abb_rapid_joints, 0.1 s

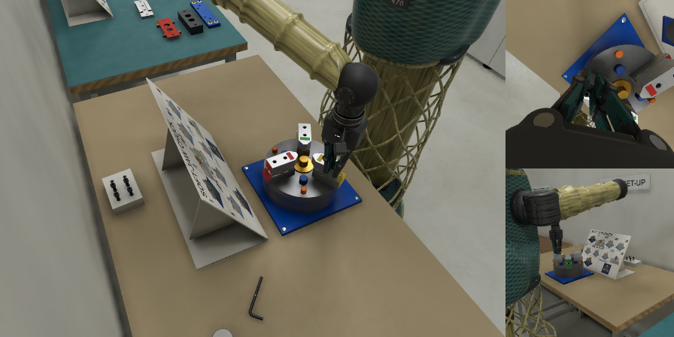R joints 98 22 69 112 90 70 87, 606 71 166, 0 1 -100, 4 -100 -1, 11. Torso joints 805. Base. Camera 1197 246 832, -53 -37 -76, -58 81 1
MoveAbsJ [98.0,21.6,68.8,112.2,90.1,70.0,86.8], vmax, fine, tool0;
g_MoveTo 10.6;
Set_torso [804.9];
Set_base [0.0,0.0,0.0];

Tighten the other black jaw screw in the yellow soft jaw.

MoveAbsJ [98.1,21.5,68.5,112.1,89.9,70.1,87.7], vmax, fine, tool0;
g_MoveTo 0.0;
